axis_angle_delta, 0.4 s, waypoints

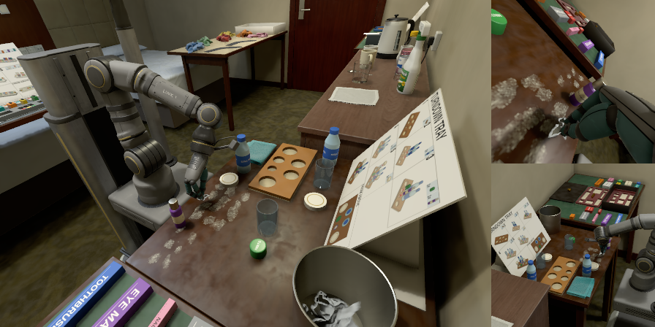R 310 -36 36, 1 -3 -100, -1 -100 3, 0, tips 11 33 105, 14 43 105, 3 40 106. Base. Camera 687 -379 481, -44 69 -58, 86 50 -7

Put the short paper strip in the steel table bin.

position: 12.0 -4.1 7.6; rotation: -0.51 -0.21 0.84 17.5; thumb: 0.3 1.7 -0.7; index: 0.2 -1.2 -0.4; middle: 0.1 -0.5 -0.3
base: 0.0 0.0 0.0
